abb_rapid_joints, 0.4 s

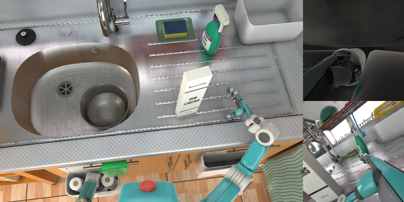R joints 64 51 15 80 94 -79 54, 418 -293 818, 29 95 -7, 96 -30 0, 63, tips 10 -25 70, 14 87 70, 2 88 71, -8 88 69, -21 83 54. L joints 29 30 -49 49 -136 46 68, 292 259 240, 39 50 -77, 45 62 64, 46, tips 14 -32 78, 15 -82 76, 4 -94 74, -8 -86 74, -14 -25 36. Torso joints 158. Camera 102 -11 1676, 38 -4 -92, -11 -99 0
T_ROB_R: MoveAbsJ [63.8,51.2,15.3,79.8,93.9,-78.9,54.0], vmax, fine, tool0;
T_ROB_R: g_MoveTo 63.4;
T_ROB_R: Set_thumb [10.1,-24.5,69.6];
T_ROB_R: Set_index [14.2,87.3,70.4];
T_ROB_R: Set_middle [2.5,87.6,71.2];
T_ROB_R: Set_ring [-8.1,88.1,68.7];
T_ROB_R: Set_little [-20.6,83.3,53.9];
T_ROB_L: MoveAbsJ [29.0,30.2,-49.1,49.1,-136.2,46.3,67.9], vmax, fine, tool0;
T_ROB_L: g_MoveTo 45.8;
T_ROB_L: Set_thumb [14.0,-32.2,78.2];
T_ROB_L: Set_index [15.2,-81.9,75.9];
T_ROB_L: Set_middle [4.3,-93.8,74.5];
T_ROB_L: Set_ring [-8.3,-86.0,73.8];
T_ROB_L: Set_little [-13.6,-25.0,35.9];
Set_torso [158.4];

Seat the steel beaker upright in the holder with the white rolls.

T_ROB_R: MoveAbsJ [63.9,51.2,15.4,79.9,93.9,-79.0,54.1], vmax, fine, tool0;
T_ROB_R: g_MoveTo 63.3;
T_ROB_R: Set_thumb [10.2,-25.1,70.2];
T_ROB_R: Set_index [14.3,87.4,70.3];
T_ROB_R: Set_middle [2.5,87.0,71.5];
T_ROB_R: Set_ring [-8.1,88.2,68.7];
T_ROB_R: Set_little [-20.6,83.6,54.0];
T_ROB_L: MoveAbsJ [29.0,30.0,-49.1,48.5,-136.0,46.0,67.6], vmax, fine, tool0;
T_ROB_L: g_MoveTo 22.9;
T_ROB_L: Set_thumb [20.6,-39.1,74.8];
T_ROB_L: Set_index [14.5,-57.5,84.4];
T_ROB_L: Set_middle [2.3,-83.8,80.5];
T_ROB_L: Set_ring [-8.9,-76.0,79.1];
T_ROB_L: Set_little [-15.6,-24.0,35.9];
